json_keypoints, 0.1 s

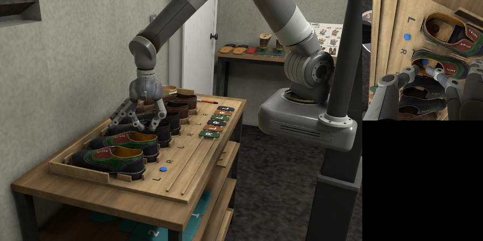R 529 241 153, 0 0 -100, 88 47 1, 14, tips 0 -19 176, 30 119 162, 0 18 178, -30 125 156. Base. Camera -135 1151 641, 46 -80 -39, -86 -50 2
{"arm": {"points": [528.4, 240.1, 272.6, 514.0, 232.5, 152.6, 543.9, 248.6, 152.8], "thumb": [0.0, -19.4, 176.0], "index": [30.3, 118.9, 162.0], "middle": [0.0, 17.8, 178.0], "ring": [-30.3, 125.1, 156.5]}, "base": [0.0, 0.0, 0.000]}

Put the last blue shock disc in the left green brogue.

{"arm": {"points": [507.3, 248.7, 280.5, 494.9, 236.4, 160.6, 518.8, 260.9, 160.5], "thumb": [0.0, -19.6, 175.9], "index": [30.3, 124.4, 156.4], "middle": [0.0, 18.0, 177.9], "ring": [-30.3, 124.2, 156.9]}, "base": [-0.1, 0.0, 0.000]}
